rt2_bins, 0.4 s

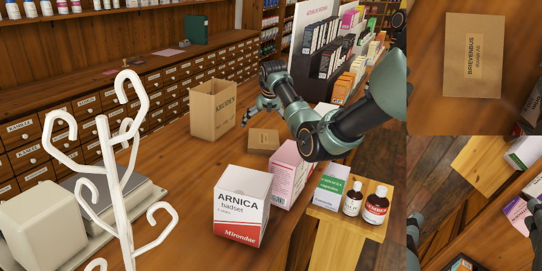R 657 -238 222, 0 0 -100, 0 100 0, 126, tips 0 -75 146, 12 74 147, -12 74 147. L 667 221 108, 32 -12 -94, -35 -94 0, 126, tips 0 86 139, 12 -84 140, -12 -84 140. Camera -249 625 584, 87 -16 -47, -19 -98 -1

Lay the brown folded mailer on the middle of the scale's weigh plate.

0 128 128 128 128 128 128 0 128 128 128 128 128 128 128 128 128 130 127 112 128 128 128 0 128 128 128 128 128 128 128 128 128
